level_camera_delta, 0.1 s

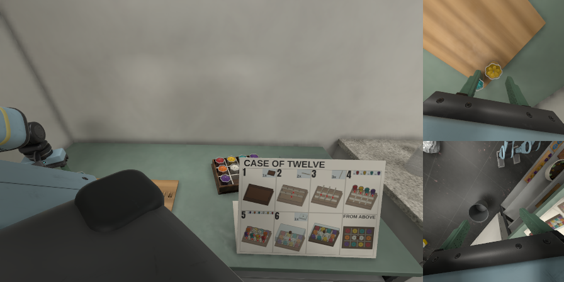R 426 349 -66, -2 100 0, -74 -1 67, 110. L -579 503 461, 2 100 1, -91 2 -42, 55. Base. Head 42 35. Camera 599, 0 57 82, 100 0 0

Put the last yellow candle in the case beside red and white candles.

R500500500 L501508500500500500500 B500500500
